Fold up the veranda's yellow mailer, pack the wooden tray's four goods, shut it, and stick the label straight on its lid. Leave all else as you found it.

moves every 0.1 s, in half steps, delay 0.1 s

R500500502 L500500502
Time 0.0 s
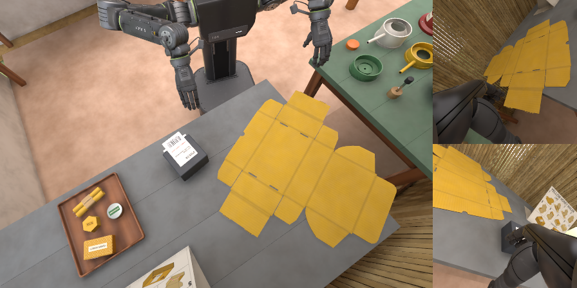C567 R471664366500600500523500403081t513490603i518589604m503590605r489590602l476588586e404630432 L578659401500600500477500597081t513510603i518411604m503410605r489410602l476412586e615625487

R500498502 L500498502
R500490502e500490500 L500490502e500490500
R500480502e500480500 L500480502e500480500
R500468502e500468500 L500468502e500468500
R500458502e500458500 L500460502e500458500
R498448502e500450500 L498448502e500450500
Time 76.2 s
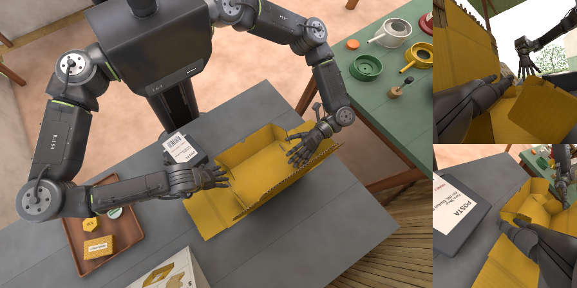C567 R474677287472594483581533549041t558574573i529623578m505632582r481624579l459604569e397621270 L554686321425566491537553576040t558427573i529378579m505370585r481378581l459395568e570641402

R480478520538518479500
R487484538549522475500
R489490552555526471500 Ll492510507
R495496564555526471500
R510504584555526471500
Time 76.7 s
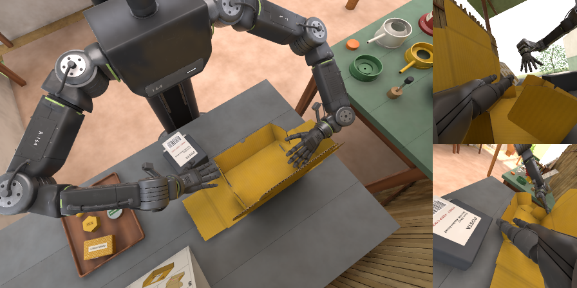C567 R468672292487598511589507544041t558574573i529623578m505632582r481624579l459604569e381622275 L554686321426566491538553576040t558427573i529378579m505370585r481378581l458396569e570641402

R528510603555524471500
R544518611551524473500
R552524611545520477500
R548536591534516483500 Ll492508505
R535546563522510488500
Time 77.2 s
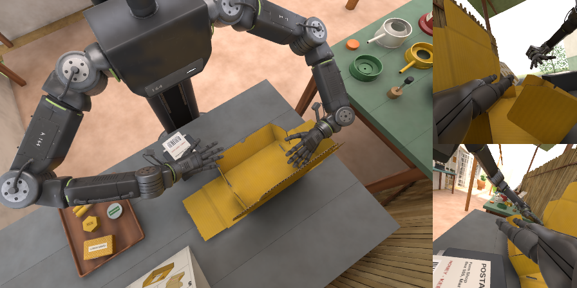C567 R474674314511587547594475524041t558574573i529623578m505632582r481624579l459604569e376631280 L553686322426566491537553576040t558427573i529378579m505370585r481378581l458397570e570641402

R521542534512506492500 Ll493507505
L498518502
Ll493507505
hold
R502502500
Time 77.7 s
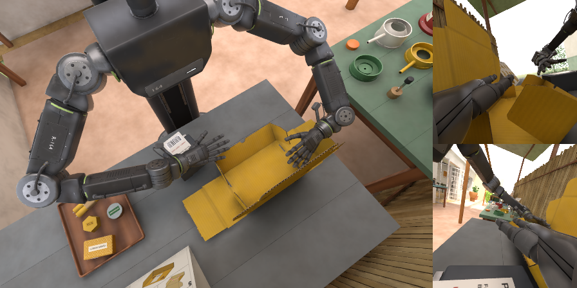C567 R479680323519581555593467517041t558574573i529623578m505632582r481624579l459604569e379638282 L553686322426566491537553576040t558427573i529378579m505370585r481378581l458396568e570641402

R502504498
R504512486 L496508504518498512500l494508507
R509524468502498500500 L492498504524498517500
R519526454504498496500 L492496504522498516500
R529520449504498492500 L492502504
R535516447506500488500
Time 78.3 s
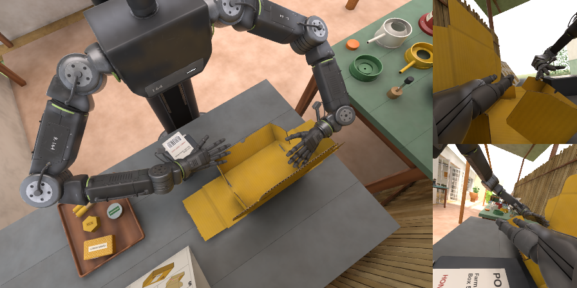C567 R480683319519580556593466517041t558574573i529623578m505632582r481624579l459604569e380641283 L553684322423563494535550579040t558427573i529378579m505370585r481378581l457397569e570640403

R537520447508500488500
R535528449508502488500 L498512504510500506500
R533534453508502490500l498498502e536534509 L498514504l497505504
R525530467506500494500 L498520504500502496500
Rl497497503 L500530502490502486500l497504503
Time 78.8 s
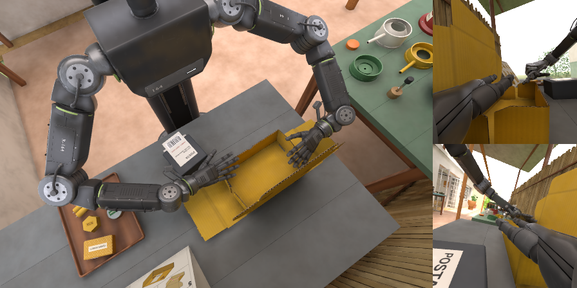C567 R488686308526576559589457516041t558574573i529623578m505632582r481624579l460606567e386648285 L553683322422562494534549580040t558427573i529378579m505370585r481378581l456398570e571640403

R504514496504500500500 L502538502482502478500l498504503
Rl496496503 L504540500479502476500
Rl496496504 L504542500477504473500l498503502
Rl496496504 L504542502479504474500l499503502
L502536502486502482500l499503502
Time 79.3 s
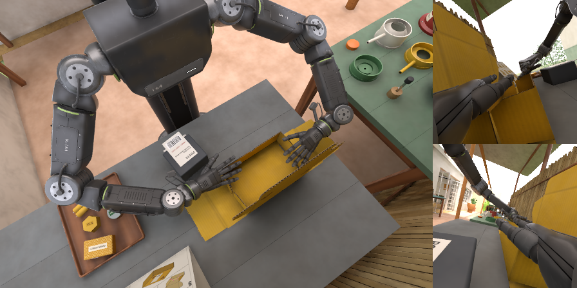C567 R490688306529575560587454516041t558574573i529623578m505632582r481624579l459605568e388649285 L554688321434573484544556570040t558427573i529378579m505370585r481378581l456398570e570641405

Rl497495504 L498528504496502492500l500503502
Rl497495505 Ll500503502
L496518502506500502500t500500501l501503502
Rl497496503 Ll501502502
Rl497496503 Ll500502501
